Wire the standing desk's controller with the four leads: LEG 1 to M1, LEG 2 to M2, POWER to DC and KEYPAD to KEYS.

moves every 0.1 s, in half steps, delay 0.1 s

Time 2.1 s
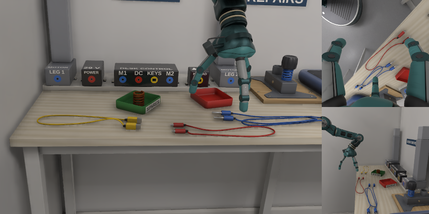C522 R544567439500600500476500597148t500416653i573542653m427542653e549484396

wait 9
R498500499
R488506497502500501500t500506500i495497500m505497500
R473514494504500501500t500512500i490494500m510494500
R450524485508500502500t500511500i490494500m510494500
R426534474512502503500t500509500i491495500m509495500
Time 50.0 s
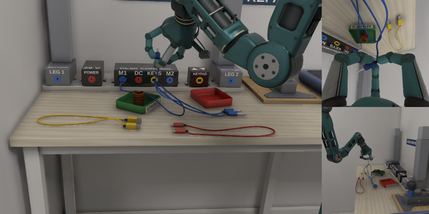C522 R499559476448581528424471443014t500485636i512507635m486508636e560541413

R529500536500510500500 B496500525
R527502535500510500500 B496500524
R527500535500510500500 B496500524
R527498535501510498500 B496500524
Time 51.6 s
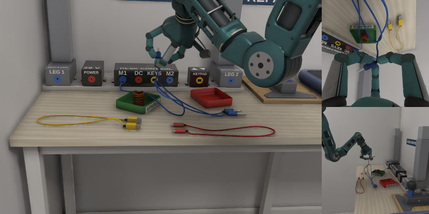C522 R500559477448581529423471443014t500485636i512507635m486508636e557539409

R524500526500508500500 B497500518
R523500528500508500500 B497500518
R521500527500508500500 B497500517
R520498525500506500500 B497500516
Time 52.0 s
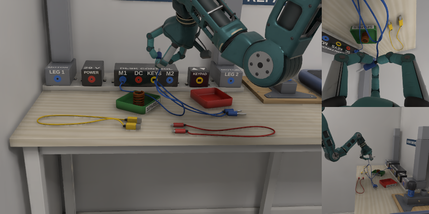C522 R500559477448581529423470444014t500485636i512507635m486508636e557539409

R518498524500506500500 B497500515
R518500522500506500500 B498500515
R519500520502506501500 B498500514
R517500520500506500500 B498500513
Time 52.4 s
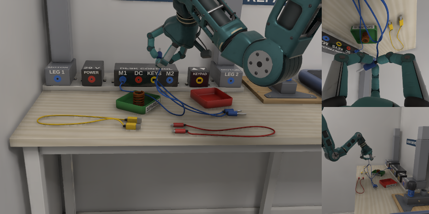C522 R501559477448581529423470444014t500485636i512507635m486508636e557539408

R517500520500506500500 B498500513
R517500520500506500500 B498500512
R516500517501506498500 B498500511
R514500515501506498500 B498500510
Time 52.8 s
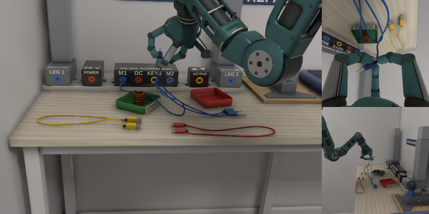C522 R501559478448580529423470444014t500485636i512507635m486508636e556538408

R513500514500504500500 B498500509
R513500514500504500500 B499500508
R513500514500504500500 B499500507
R509500511500504500500 B499500507
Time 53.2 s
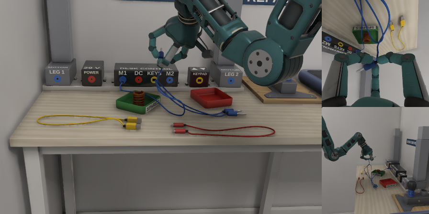C522 R502559478449581529422471445014t500485636i512507635m486508636e556538408

R508500509 B499500506
R508498509500502500500 B499500505
R508498509500502500500 B499500503
R507500506500502500500 B500500503
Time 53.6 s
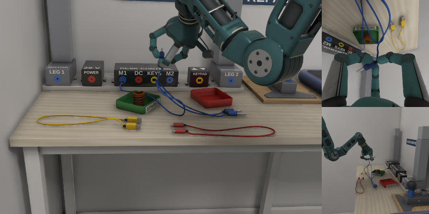C522 R502559479449581529422471445014t500485636i512507635m486508636e557538408

R505500506500502500500
R505500506500502500500
R502500501
R503500497 B501500500
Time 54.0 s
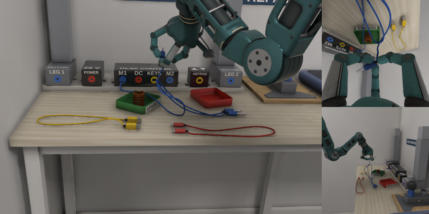C522 R503559480449581530421470446014t500485636i512507635m486508636e557538408

R506500493 B503500500
R511500493 B506500500
R511500493 B508500500
R513502491 B510500500
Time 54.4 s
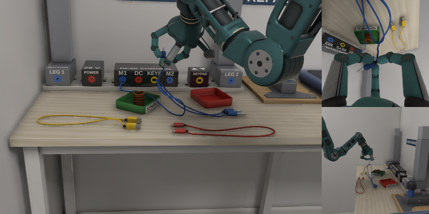C522 R503559479449581530422470446014t500485636i512507635m486508636e556539408

R518502489 B511500500
R521500485 B512500500
R522500483 B513500500
R523500484 B514500500
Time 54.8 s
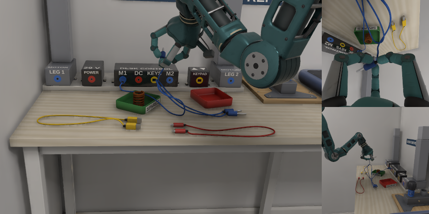C522 R503559479449581530421470446014t500485636i512507635m486508636e555540408

R523500484 B515500500
R524500482 B516500500
R526500483 B516500500
R526500483 B516500500
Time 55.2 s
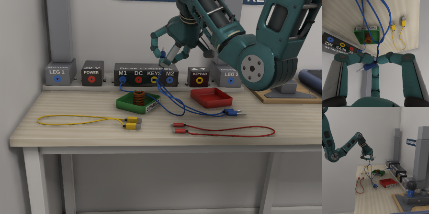C522 R503559479449581530421470446014t500485636i512507635m486508636e553541407

R526500483 B516500500
R524500482 B515500500
R523500484 B514500500
R521500485 B513500500
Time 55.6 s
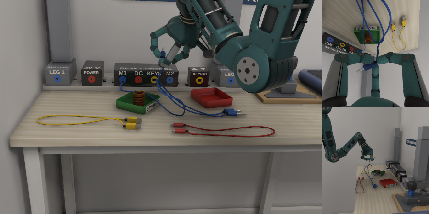C522 R503559479449581530422470446014t500485636i512507635m486508636e551542407

R520500487 B512500500
R518500489 B511500500
R515500490 B509500500
R511500491 B507500500
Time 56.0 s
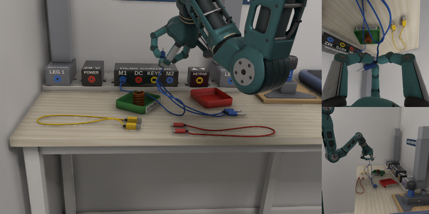C522 R503559479449581530421470446014t500485636i512507635m486508636e550543406

R508500494 B505500500
R506498495 B504500500
R503498497
hold
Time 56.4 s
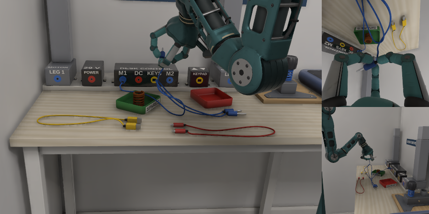C522 R502559479449581530421470446014t500485636i512507635m486508636e549543406

hold
hold
B506500501
B518500505
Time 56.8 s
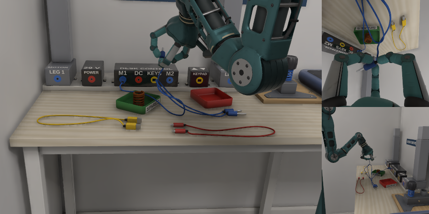C522 R503559479449581530421470446014t500485636i512507635m486508636e549543407

B532500509
B544500512
B553501514
B558501516
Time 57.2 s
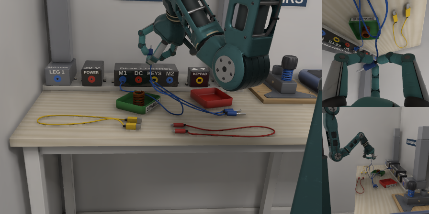C522 R488559486448580529423470444014t500485636i512507635m486508636e533543416

B559501515
B556501513
B549501512
B538500509
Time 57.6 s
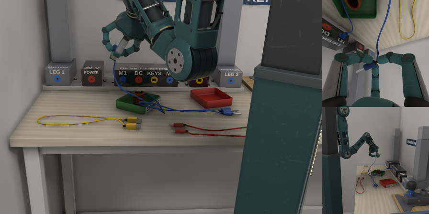C522 R461559496447581526426471440014t500485636i512507635m486508636e512543427

B526500506
B512500504
hold
hold
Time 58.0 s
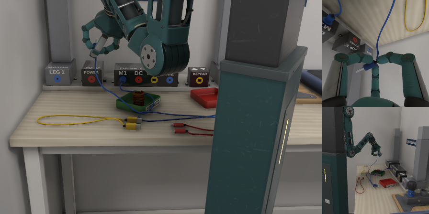C522 R451560500447581525427471439014t500485636i512507635m486508636e505543431

hold
hold
hold
R486512504497500497500
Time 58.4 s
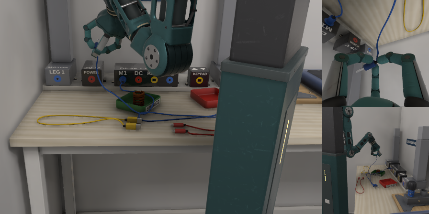C522 R452559499447581525427470439014t500485636i512507635m486508636e506543431

R475524507493500494500
R459538513491500489500
R442550518487500486500
R426564524482500482500
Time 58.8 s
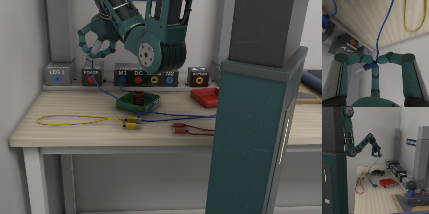C522 R445566501452585520425472440014t500485636i512507635m486508636e498542437

R417574528481500480500t500507496i493496495m510494494
R417574526481500480500t500508495i492495494m511494493
R420570522483502480500
R429562521484502483500
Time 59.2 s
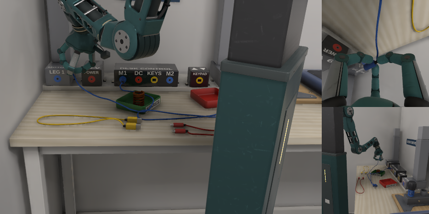C522 R428582506465593508421475444013t500485636i512507635m486508636e480534451

R438554519486500485500
R454540514489500488500
R471526508494500492500
R486514504497500495500
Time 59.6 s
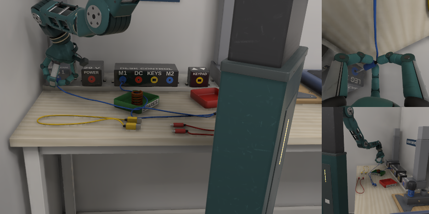C522 R416592510475597499418478447013t500485636i512507635m486508636e466523461

Rt500507496i493496495m510494494
Rt500506497i495497497m508496496
hold
hold
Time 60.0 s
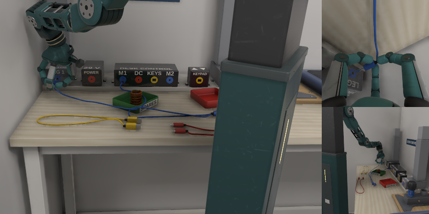C522 R415593510476597498418479447014t500485636i512507635m486508636e465522461

R502502507502500501500
R504502516506500502500
R501500517
R500500515
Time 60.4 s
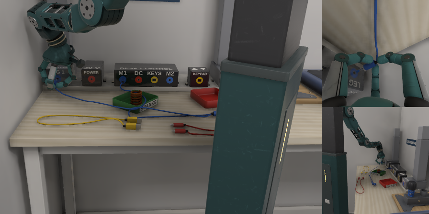C522 R415594512476597500418480446014t500485636i512507635m486508637e465522462

R500500515
R500500515
hold
hold
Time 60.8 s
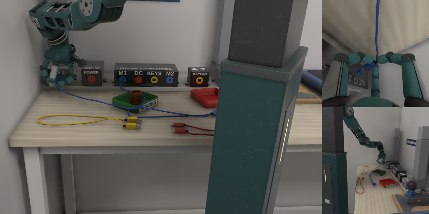C522 R415594515476597501418480446014t500485636i512507635m486508637e464520464

hold
R499500502508500502500
R499500504516500503500
R498500506518502501500
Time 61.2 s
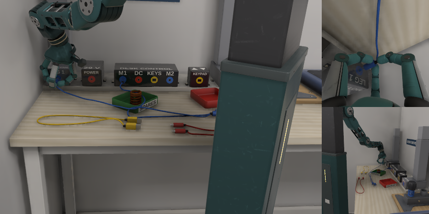C522 R415594515475597504418481446014t500485637i512507635m486508637e466522462

R498500506518502501500i493496496m509495494
R498500508520500502500t500507495i492496495m510494493
R497498510520500502500t500508494i492495494m511494492
Rt500509494i491495494m511493492
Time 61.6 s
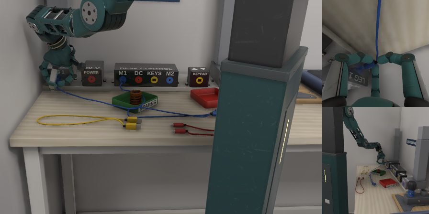C522 R415594516474595518418488444013t500485637i512507635m486508637e468526457

hold
R498498508
hold
Rt500510493i489494493m514492490
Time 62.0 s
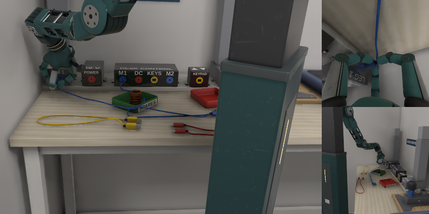C522 R415594516474594521418490444013t500485637i511507634m486508637e468526456

R499498512t500516488i482490486m521488482
R499498516t500520484i478487480m525485475
R498496520t500520484i478487479
R497496524i478487480
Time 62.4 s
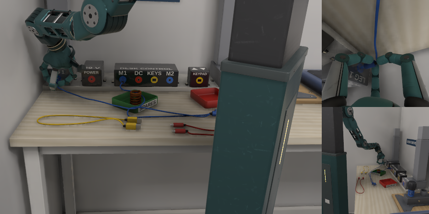C522 R415594518474594521418490444011t500486636i510506633m487508636e467525457

R496498520t500520484
R495494524
R496494528
R495494530
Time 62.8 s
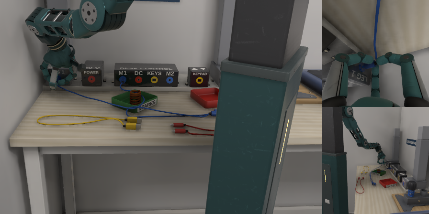C522 R415594518474595520418490444011t500486636i510506633m487508636e466524459

R495494532
R494494534
R494494527
R494492527
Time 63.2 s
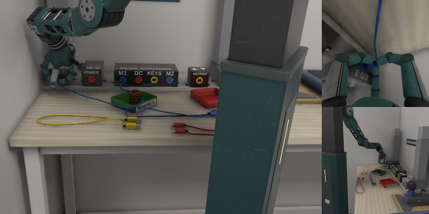C522 R414594521475595520418490444011t500486636i510506633m487508636e465523460

R495492532
R494490536503500503500
R493490539
R491490543
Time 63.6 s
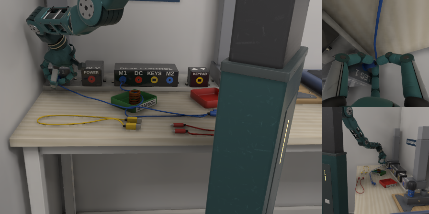C522 R414594521475595520418490443011t500486636i511506633m487508636e465522461

hold
R500506508498500499500 B500500500
hold
hold
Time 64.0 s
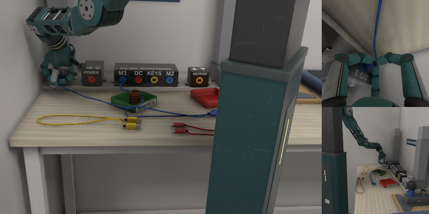C522 R414594521475595520418490443011t500486635i510506632m487508635e465522460

hold
hold
R499504510
Rt500520484m526485476
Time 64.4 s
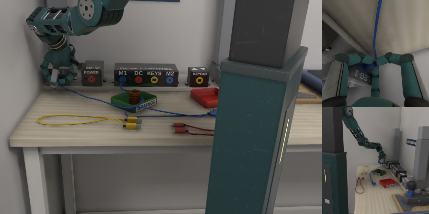C522 R414594521475595520418490443011t500486635i510506632m487508635e465522461

R500504508t500521484i477487480m526485475
Rt500520484i478487480
R500504506t500514489i485491488m519489483
Rt500502497i498499499m506497495
Rt500494501i507504504m496502501
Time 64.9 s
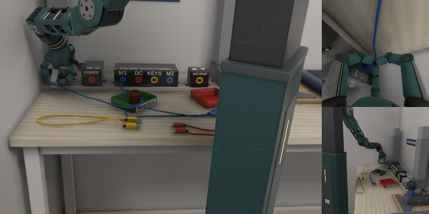C522 R414594521475595520418490443011t500486636i510506633m487508635e465522460

Rt500493501i509505504m495503501
Rt500494501i509505504m495503501
Ri507504504m495503502
Ri502501501
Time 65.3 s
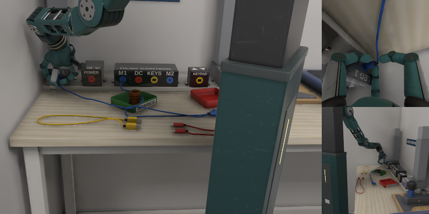C522 R414594521475595520419490443024t500479636i519511636m484509635e465523460

Ri499499500m496503502
hold
Rt500499501m496502501
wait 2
R499480502t500498500i501501499m494503501
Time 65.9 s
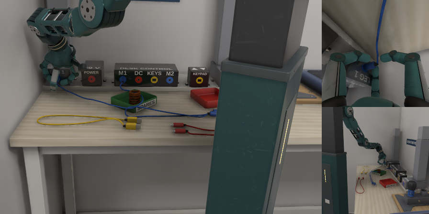C522 R415595521475595520419490443026t500478637i518511637m482510636e466523460

R504460493t500497500
R527452471494502500500i501501500
R555456447489504501500t500499500m500500501
R576468441489506501500t500501500m503498500
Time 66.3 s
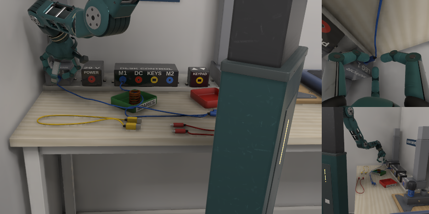C522 R420585515474595517418488445033t500475637i519511636m477513637e473530454

R583482445492504500500m503498499
R566494459492502500500
R543498475494502500500t500501500
R520500489
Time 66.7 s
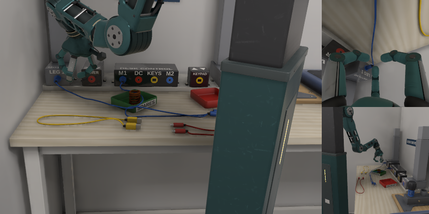C522 R434583506474596513416485447030t500477637i520511636m480512636e484537447

hold
R501500498
hold
hold
R500492500e498490501
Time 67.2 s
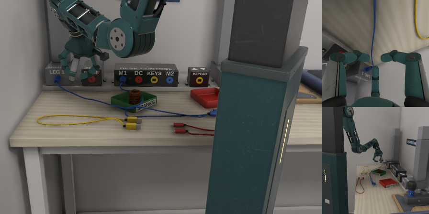C522 R435583505474596513416485447030t500477637i520511636m480512636e485537447

R500478500e498476501
R500462500e498464501
R500452500e498458501
R500450500e498456501
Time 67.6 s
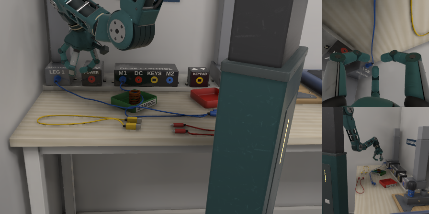C522 R435575505474596513416485448030t500477637i520511636m480512636e485530447

R500454500e498456501
R500456500e499458502
R500458500e499458502
R500460500e500458500
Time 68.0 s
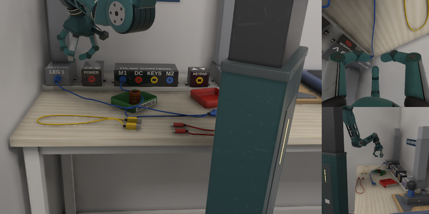C522 R435565505474596513416485447030t500477637i520511636m480512636e484521447

R500460500e500458500
R500466500e500460500
R500480500e501466498
hold
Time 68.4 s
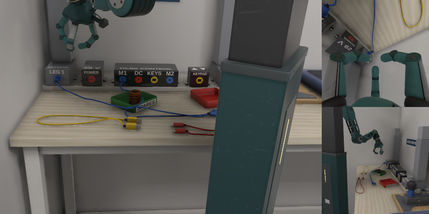C522 R435558505474596513416485447030t500477637i520511636m480512636e485512447

hold
hold
R500498500
hold
R509500498500502500500
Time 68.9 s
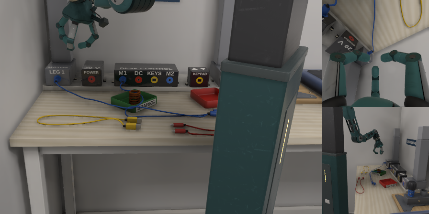C522 R435558505474596513416485447030t500477637i520511636m480512636e485512447

R524506495500508500500
R547514491498516501500
R572520488494524500500
R592524484492532500500
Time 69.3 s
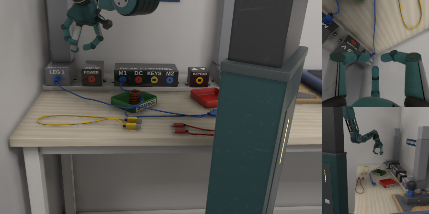C522 R443560504475596514412484455030t500477637i520511636m480512636e491514444

R610530480489540501500
R621534477489546501500
R624536476490548499500
R624536476488548499500
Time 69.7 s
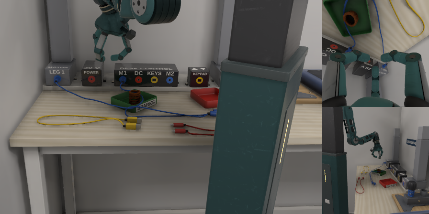C522 R467567500479597513403480486030t500477637i520511636m480512636e503517436

R623536478488548499500
R623536478488550497500
R623536478488552497500
R623536478487552496500
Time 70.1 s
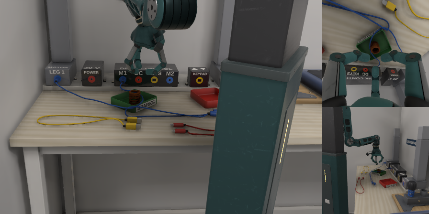C522 R495575495484598512405481524030t500477637i520511636m480512636e508518429

R625536479485554494500
R623534480486554492500
R620536481486554490500
R609536482489550488500
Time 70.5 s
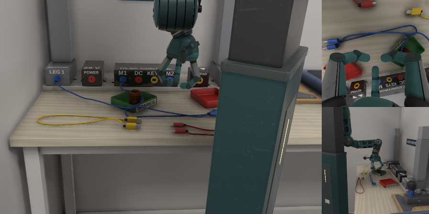C522 R522583490491599506422489562030t500477637i520511636m480512636e510517432

R592532485491542489500
R569528491492534491500
R545520495492524491500
R524512497495514494500
